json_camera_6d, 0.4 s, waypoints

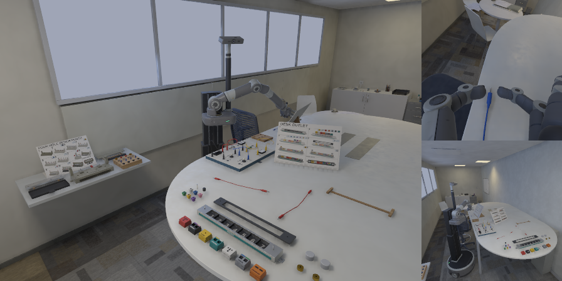R 843 -250 2722, 54 41 74, 79 7 -61, 20, tips 0 -23 158, 30 125 157, 0 21 160, -30 124 157. Base. Camera 798, -2 -94 -35
{"arm": {"position": [0.843, -0.250, 2.722], "rotation": [0.305, -0.910, 0.281, 0.785, 0.074, -0.615], "gripper": 0.020, "thumb": [0.000, -0.023, 0.158], "index": [0.030, 0.125, 0.157], "middle": [0.000, 0.021, 0.160], "ring": [-0.030, 0.124, 0.157]}, "base": [0.000, 0.000, 0.000]}

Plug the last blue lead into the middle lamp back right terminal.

{"arm": {"position": [0.843, -0.199, 2.728], "rotation": [0.303, -0.906, 0.297, 0.703, 0.003, -0.711], "gripper": 0.020, "thumb": [0.000, -0.024, 0.159], "index": [0.030, 0.125, 0.157], "middle": [0.000, 0.021, 0.160], "ring": [-0.030, 0.125, 0.157]}, "base": [0.000, 0.000, 0.000]}
